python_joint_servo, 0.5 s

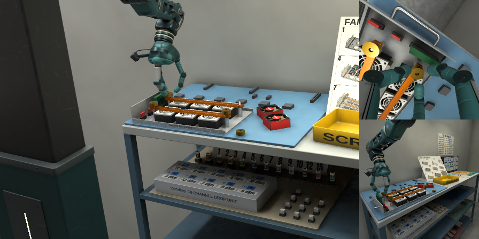R joints -14 56 16 8 -108 11, 546 133 960, 5 2 -100, 100 6 5, 33, tips 0 -24 152, 22 12 153, -21 12 152. Torso joints 835. Base. Camera -742 -813 1444, 76 54 -35, 54 -83 -11
arm.servo_j([-0.249, 0.984, 0.271, 0.131, -1.889, 0.185])
arm.gripper.move(0.033)
arm.move_thumb(0.000, -0.024, 0.152)
arm.move_index(0.022, 0.012, 0.153)
arm.move_middle(-0.021, 0.012, 0.152)
torso.move(0.835)
base.move(0.000, 0.000, 0.000)

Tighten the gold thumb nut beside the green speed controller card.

arm.servo_j([-0.383, 0.832, 0.592, -0.503, -1.910, -0.843])
arm.move_index(0.021, 0.013, 0.153)
arm.move_middle(-0.022, 0.012, 0.152)
torso.move(0.834)
